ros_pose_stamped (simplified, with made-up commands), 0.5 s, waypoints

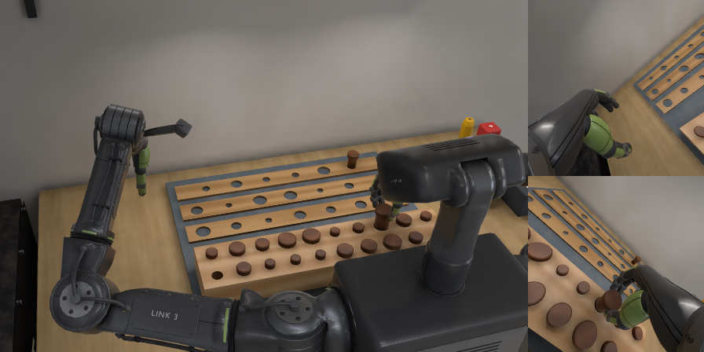R 442 -142 131, 3 0 -100, 99 14 3, 34, tips 15 21 124, 24 70 125, 7 70 125, -10 43 56, -22 41 51. L 501 394 280, 3 0 -100, -100 9 -3, 71, tips 15 -4 124, 23 -89 125, 6 -90 125, -10 -40 66, -22 -39 59. Base. Camera -486 434 1035, 75 -23 -61, -27 -96 3
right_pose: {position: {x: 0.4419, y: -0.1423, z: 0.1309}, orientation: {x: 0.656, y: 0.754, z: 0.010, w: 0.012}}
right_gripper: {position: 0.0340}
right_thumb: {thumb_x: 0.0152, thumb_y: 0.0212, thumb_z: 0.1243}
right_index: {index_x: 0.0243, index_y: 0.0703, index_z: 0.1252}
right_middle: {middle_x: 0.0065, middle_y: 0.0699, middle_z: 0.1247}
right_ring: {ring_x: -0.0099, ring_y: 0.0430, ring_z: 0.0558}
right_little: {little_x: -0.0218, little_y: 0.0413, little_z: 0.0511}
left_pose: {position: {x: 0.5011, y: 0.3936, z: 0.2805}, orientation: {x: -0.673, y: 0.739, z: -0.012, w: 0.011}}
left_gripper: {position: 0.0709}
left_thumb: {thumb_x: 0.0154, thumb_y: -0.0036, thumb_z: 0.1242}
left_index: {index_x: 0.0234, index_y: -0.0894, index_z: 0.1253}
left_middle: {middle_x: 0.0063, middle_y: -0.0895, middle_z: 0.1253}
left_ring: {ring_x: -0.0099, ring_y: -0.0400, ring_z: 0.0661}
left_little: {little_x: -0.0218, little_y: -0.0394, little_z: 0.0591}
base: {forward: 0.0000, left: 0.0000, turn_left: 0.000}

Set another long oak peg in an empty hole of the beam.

right_pose: {position: {x: 0.4414, y: -0.1418, z: 0.1186}, orientation: {x: 0.656, y: 0.755, z: 0.010, w: 0.012}}
right_gripper: {position: 0.0188}
right_thumb: {thumb_x: 0.0181, thumb_y: 0.0493, thumb_z: 0.1161}
right_index: {index_x: 0.0222, index_y: 0.0549, index_z: 0.1212}
right_middle: {middle_x: 0.0057, middle_y: 0.0578, middle_z: 0.1201}
right_ring: {ring_x: -0.0100, ring_y: 0.0425, ring_z: 0.0559}
right_little: {little_x: -0.0214, little_y: 0.0413, little_z: 0.0511}
left_pose: {position: {x: 0.5005, y: 0.3937, z: 0.2807}, orientation: {x: -0.673, y: 0.739, z: -0.012, w: 0.011}}
left_gripper: {position: 0.0710}
left_thumb: {thumb_x: 0.0152, thumb_y: -0.0039, thumb_z: 0.1242}
left_index: {index_x: 0.0234, index_y: -0.0896, index_z: 0.1253}
left_middle: {middle_x: 0.0063, middle_y: -0.0897, middle_z: 0.1253}
left_ring: {ring_x: -0.0100, ring_y: -0.0400, ring_z: 0.0660}
left_little: {little_x: -0.0216, little_y: -0.0394, little_z: 0.0592}
base: {forward: 0.0001, left: 0.0000, turn_left: 0.000}
